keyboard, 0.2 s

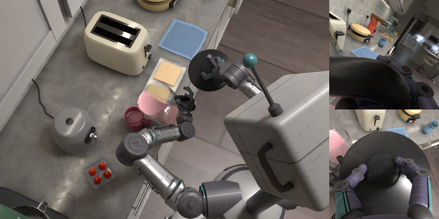R 177 1098 638, -32 74 59, 62 -30 72, 41, tips 0 -30 96, 8 20 97, -8 26 96. L 114 1253 640, 7 -2 100, 91 -40 -7, 0, tips 0 -5 89, 8 25 29, -8 26 27. Camera 1519, 3 92 40, 100 -3 0

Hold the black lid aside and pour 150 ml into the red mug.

R> x15 L> d13 i1 j5
